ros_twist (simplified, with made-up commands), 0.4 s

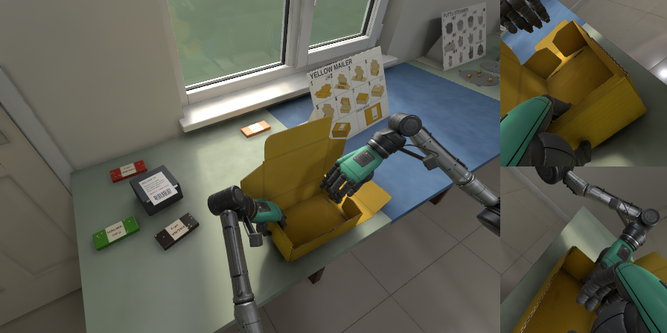R 532 -88 137, 7 14 -99, -2 99 14, 32, tips 15 22 125, 21 70 125, 5 70 125, -12 69 122, -28 91 108. L 584 110 33, 0 0 -100, 2 100 0, 9, tips 16 -51 119, 21 -75 125, 4 -75 124, -12 -77 121, -27 -80 109. Base. Camera 265 330 679, 63 -33 -70, -48 -88 -2

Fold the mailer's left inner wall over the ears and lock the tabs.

right_twist: {linear: {x: -0.089, y: 0.040, z: 0.043}, angular: {x: 0.22, y: 0.14, z: -0.09}}
right_gripper: {position: 0.032}
right_thumb: {thumb_x: 0.000, thumb_y: 0.000, thumb_z: 0.000}
right_index: {index_x: 0.000, index_y: 0.000, index_z: 0.000}
right_middle: {middle_x: 0.000, middle_y: 0.000, middle_z: 0.000}
right_ring: {ring_x: 0.000, ring_y: 0.000, ring_z: 0.000}
right_little: {little_x: 0.000, little_y: -0.015, little_z: 0.000}
left_twist: {linear: {x: 0.000, y: 0.000, z: 0.000}, angular: {x: 0.00, y: 0.00, z: 0.00}}
left_gripper: {position: 0.000}
left_thumb: {thumb_x: -0.002, thumb_y: -0.003, thumb_z: -0.001}
left_index: {index_x: -0.001, index_y: 0.005, index_z: 0.000}
left_middle: {middle_x: 0.000, middle_y: 0.002, middle_z: -0.001}
left_ring: {ring_x: 0.000, ring_y: 0.011, ring_z: 0.000}
left_little: {little_x: 0.000, little_y: 0.006, little_z: 0.000}
cmd_vel: {linear: {x: 0.000, y: 0.000}, angular: {z: 0.000}}
